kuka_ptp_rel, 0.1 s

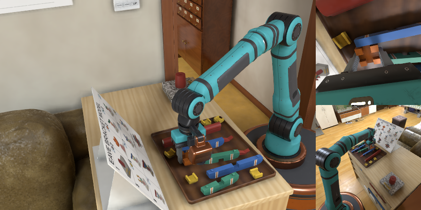R joints -23 14 91 0 74 -68, 736 284 24, 0 0 -100, -100 -1 0, 55. Camera 1067 1052 764, -24 -82 -53, -95 32 -6

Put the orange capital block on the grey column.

PTP_REL {A1 0.00, A2 -0.18, A3 -0.76, A4 0.00, A5 0.94, A6 0.00}
GRIP(46.5)
